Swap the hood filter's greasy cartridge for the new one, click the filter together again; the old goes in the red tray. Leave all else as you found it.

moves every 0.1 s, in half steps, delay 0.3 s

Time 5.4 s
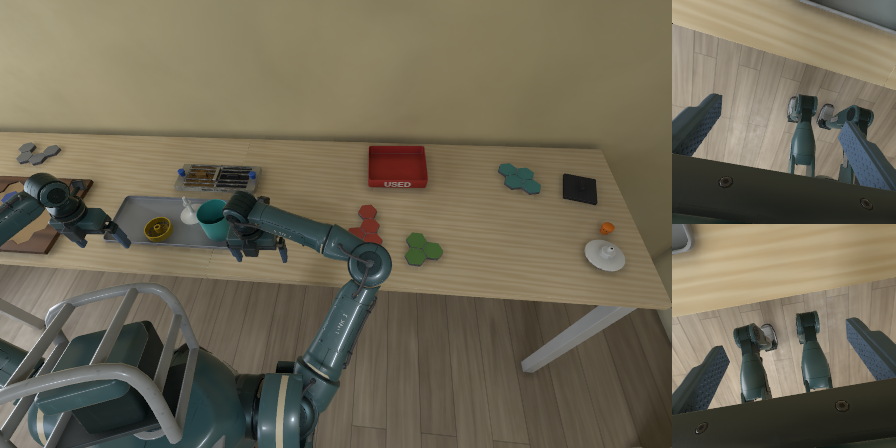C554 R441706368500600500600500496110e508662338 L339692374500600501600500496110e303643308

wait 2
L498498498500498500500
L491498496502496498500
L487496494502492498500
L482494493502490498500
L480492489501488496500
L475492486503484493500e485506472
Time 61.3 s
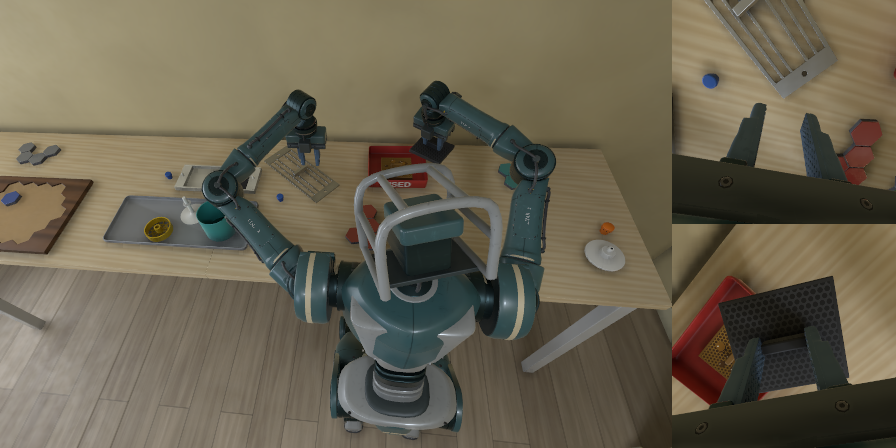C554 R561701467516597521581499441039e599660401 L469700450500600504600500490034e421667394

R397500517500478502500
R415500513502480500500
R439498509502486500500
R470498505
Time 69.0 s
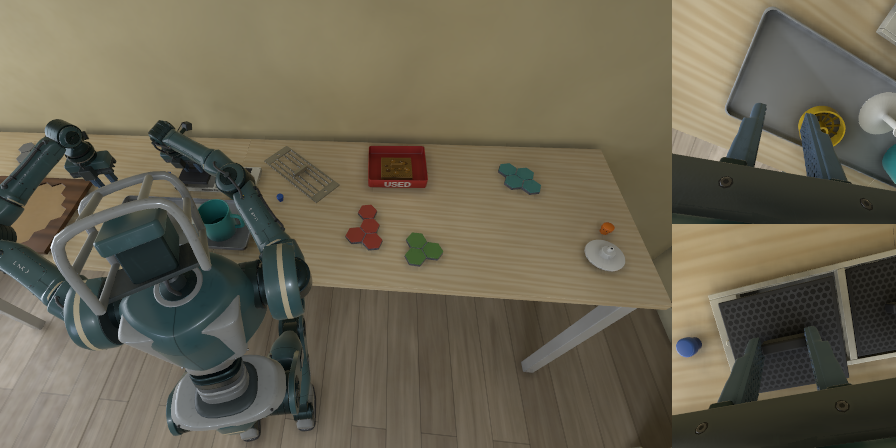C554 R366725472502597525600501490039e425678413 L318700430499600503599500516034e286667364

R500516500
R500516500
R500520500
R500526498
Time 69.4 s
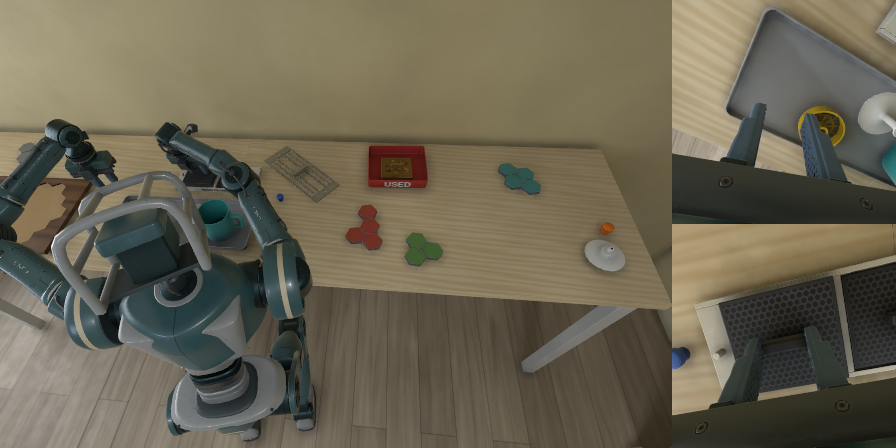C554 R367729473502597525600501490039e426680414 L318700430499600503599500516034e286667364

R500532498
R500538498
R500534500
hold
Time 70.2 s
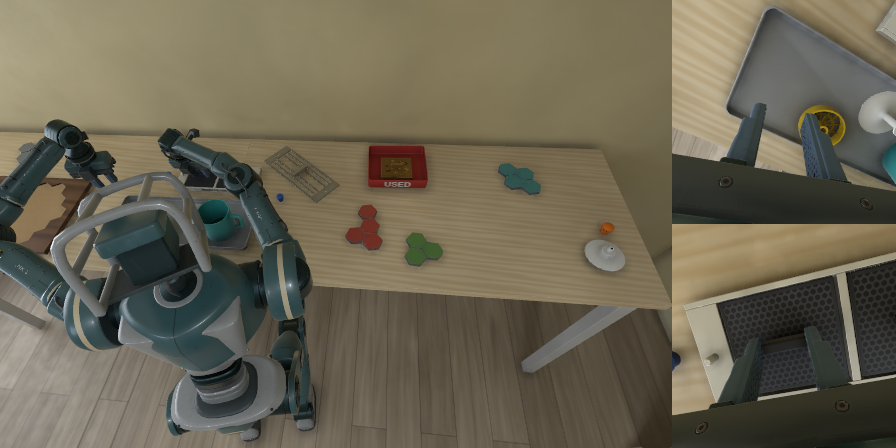C554 R367732473502596527600501490039e427681414 L318700429499600504599500516034e286667364

hold
hold
R502494500 L501502506500502500512
R504470499 L509510527500504500500
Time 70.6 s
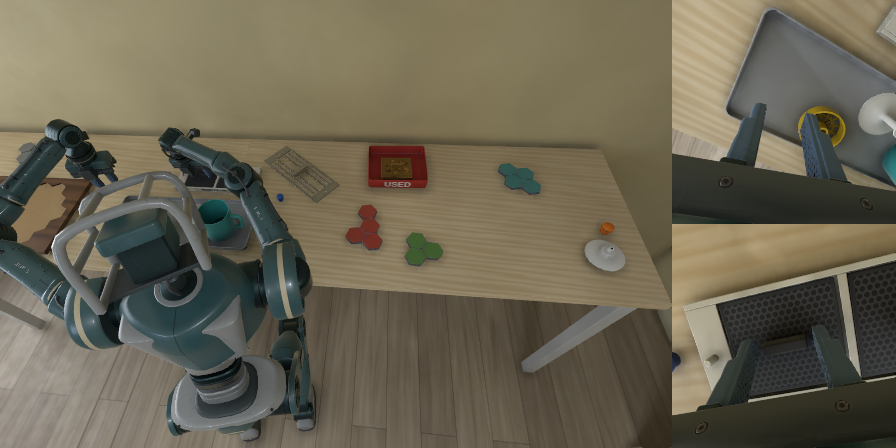C554 R367732473501597525600501490057e427681414 L318700430499600503599500516034e286667364

R514446501500502500477 L519520551500508500500
R547450504496512501500 L530528574500512500500
R584468503492520503500 L532534588500516500500
R603486506492522503500 L535538593500516500500
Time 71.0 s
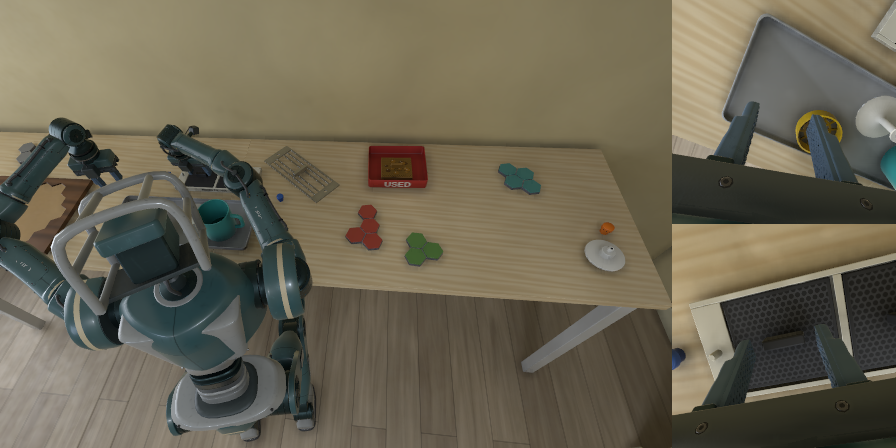C554 R369726473502597525599501490054e428678414 L320702436500600503599500513046e289667369

R607496505492524503500 L535536595502516500500e568510573
R606500503492526501500 L534536596502516502500e580510573
R608500503492526501500 L532534590502516502500
R608500503491524504500 L528528574502512500500
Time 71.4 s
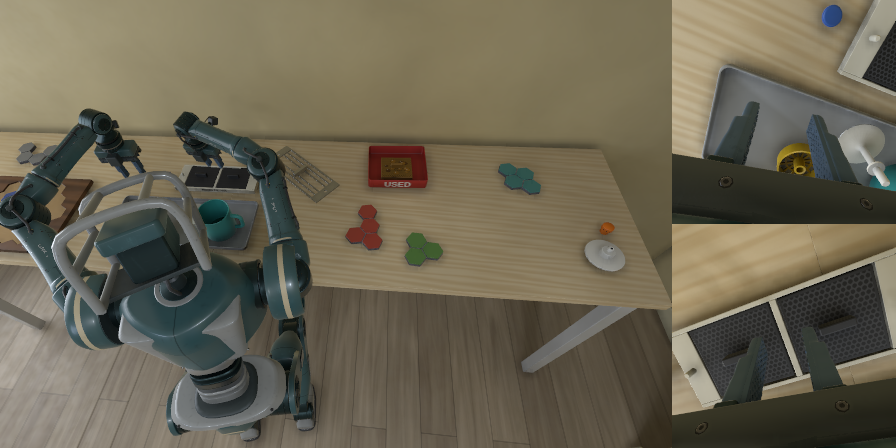C554 R389722473503598520596503473034e449672420 L327710456501600503600499501046e302669385

R607500505491524504500 L518520556502508500500
R607500505492524501500e583496489 L509510529502506502500
R606500503492524501500e579496486
R606498503492524503500e576502484
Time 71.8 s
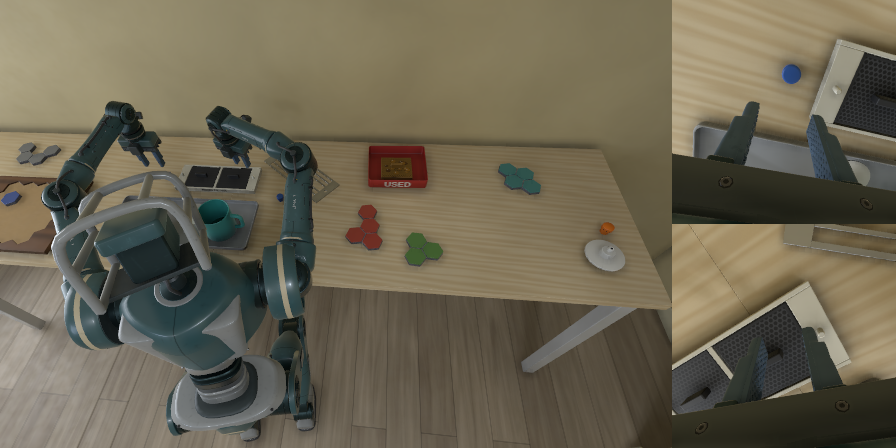C554 R413722474504599513589503455034e470671421 L333716472501600503600499492046e320674398

R607500505492524503500e570506483
R605500505492524501500e564506480 L500500502
R598502505492524501500e555506480
R571516501494518501500
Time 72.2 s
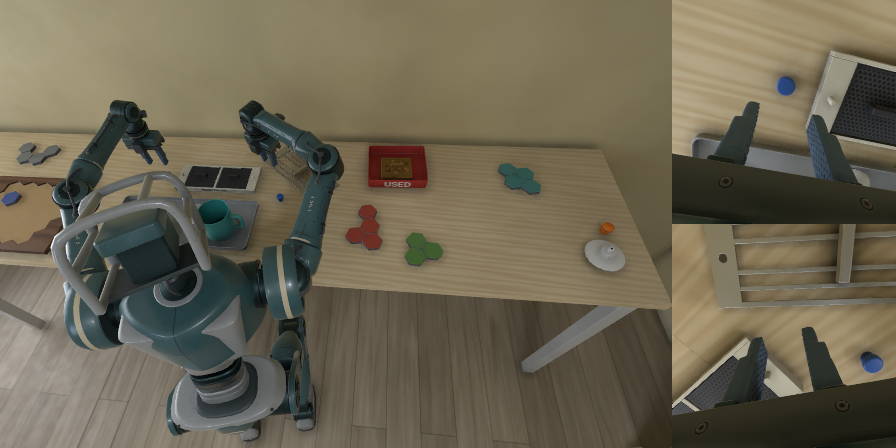C554 R437722475503600507579502439034e488671417 L334716473500600504600500490046e321674398

R543528500496510501500
R518522501
hold
hold
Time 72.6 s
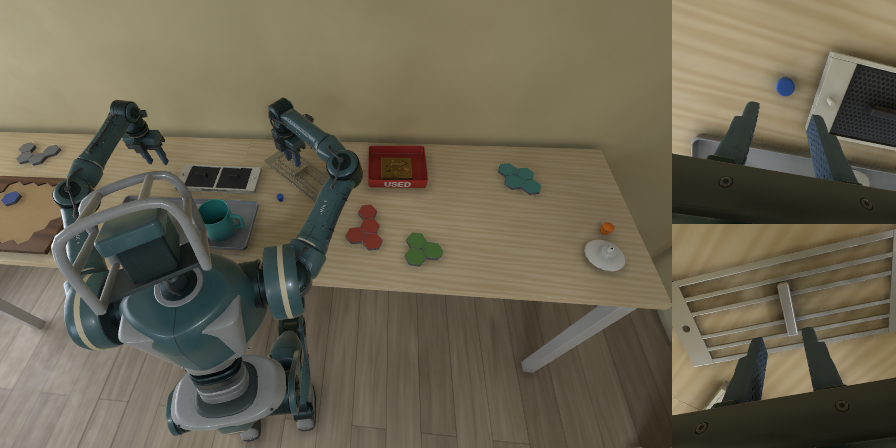C554 R453725475502600502571500429034e497674414 L334716473500600504600500490046e321674398

hold
R505522507
R510544510
R509550506
R504542501
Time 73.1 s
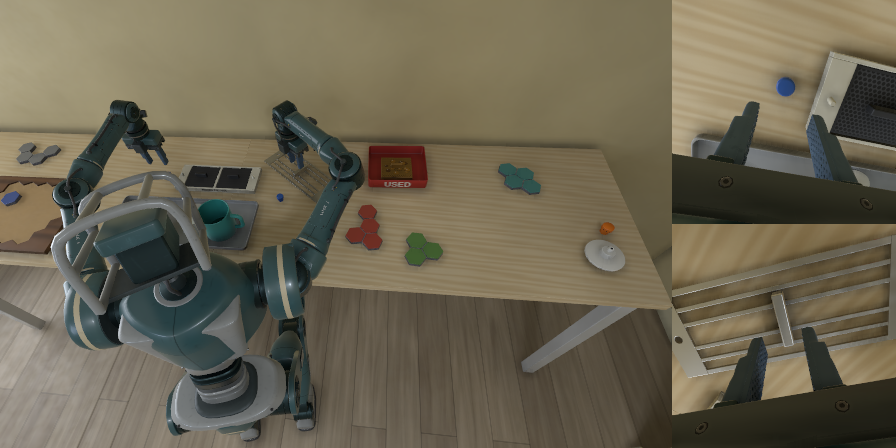C554 R454726475502600502570500429034e498675414 L334716473500600504600500490046e321674398

R500524500
hold
hold
R500500500500500500466
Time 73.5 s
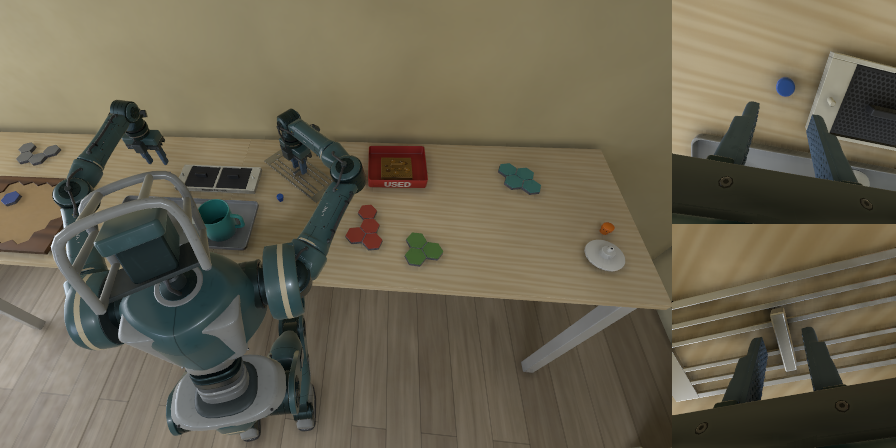C554 R456736476502600502570500429034e498679415 L334716473500600504600500490046e321674398

hold
hold
hold
hold
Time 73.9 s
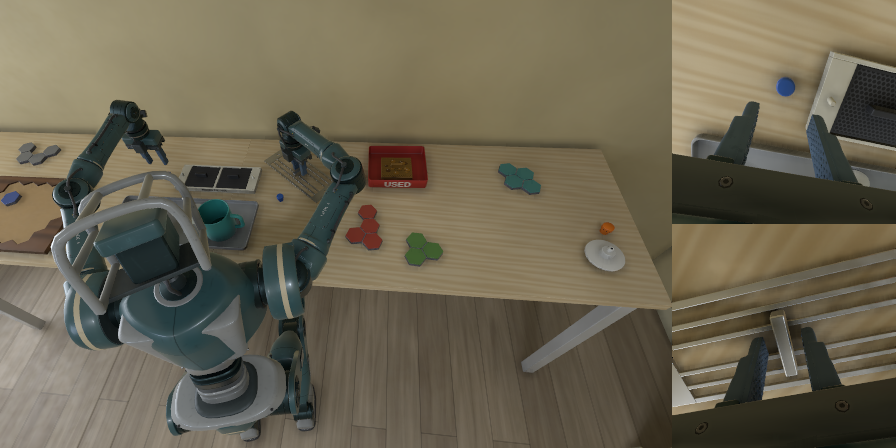C554 R456736477502600502570500429024e498679415 L334716473500600504600500490046e321674398

hold
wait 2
R500470500
R496442499
R467436496500492500500
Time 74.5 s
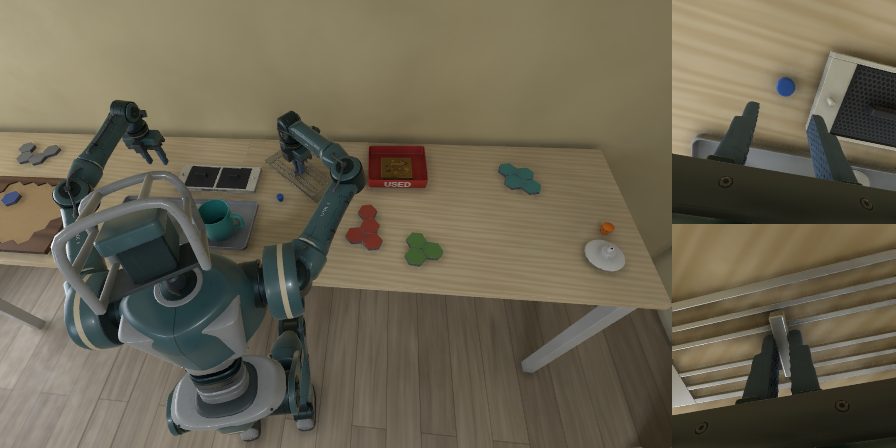C554 R456736477502600502570500429011e498679415 L334716473500600504600500490046e321674398

R435448491500482500500
R410470488500476500500
R398490486500472500500e436486520
R394502487500472500500
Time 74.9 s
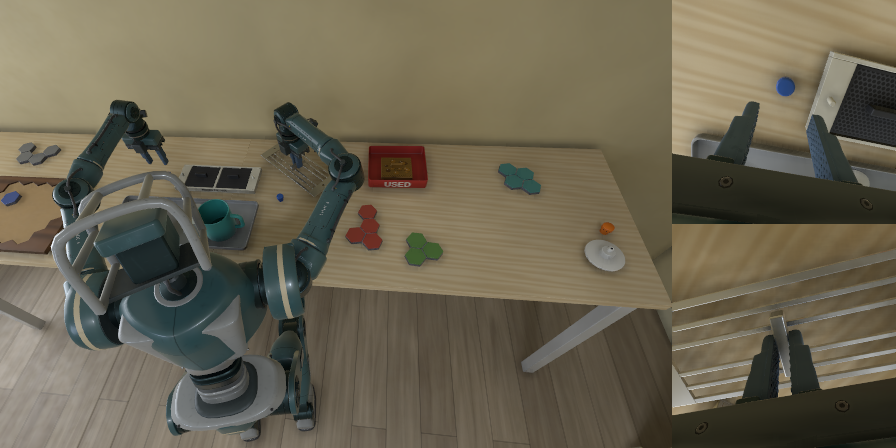C554 R451725476502600502573500432011e494674416 L334716473500600504600500490046e321674398

R394502485500472500500
R394500485500472500500
R394500487502472502500
R394500487502470502500
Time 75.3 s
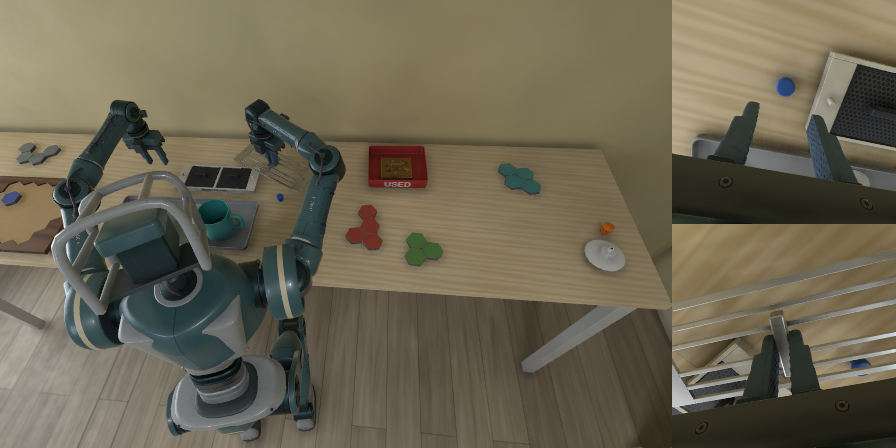C554 R428723473502600503586500449011e479672420 L334716473500600504600500490046e321674398

R396500484500470500500
R396500484500472500500
R398500486500474500500
R417500489500478500500
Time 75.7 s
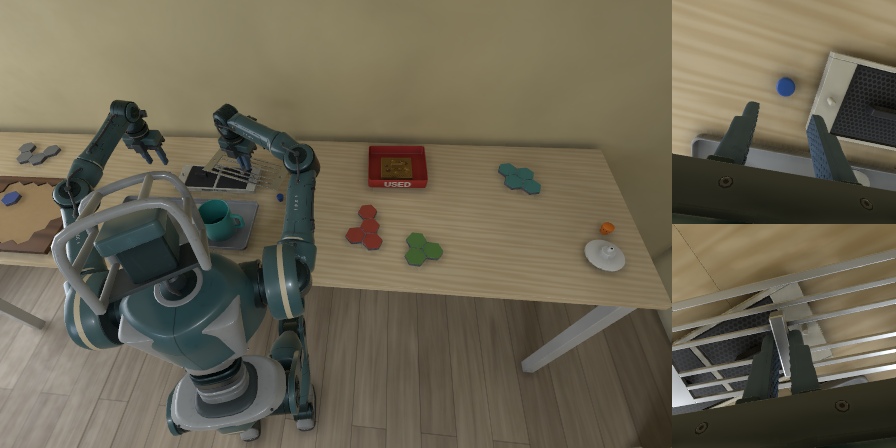C554 R405723470501600503595500470011e460674422 L334716473500600504600500490046e321674398

R440500493502484502500
R469500497502492502500
hold
hold
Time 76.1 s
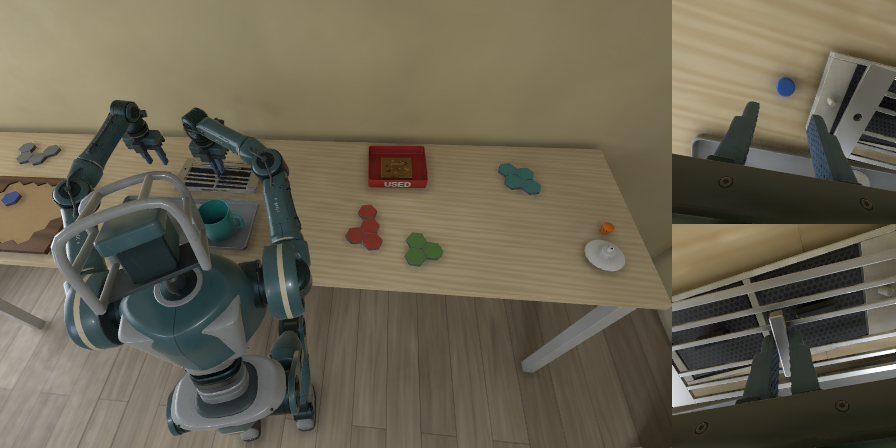C554 R384723467501600503599500488011e441676419 L334716473500600504600500490046e321674398

hold
R502506514500498500500
R503512526
R501516518
